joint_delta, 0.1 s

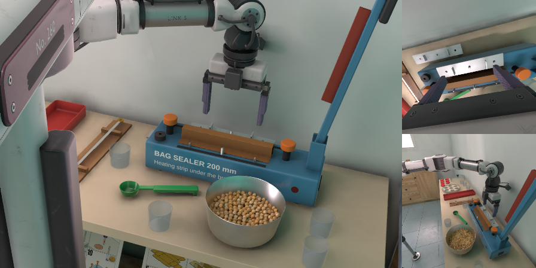R joints 1 94 91 72 -94 -90 -57, 742 -372 131, 0 0 -100, -26 -96 0, 107. Torso joints 610. Base. Camera -300 -310 710, 85 0 -52, 4 -100 7

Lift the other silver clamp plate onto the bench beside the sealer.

R500489504502508508499500 B500500500
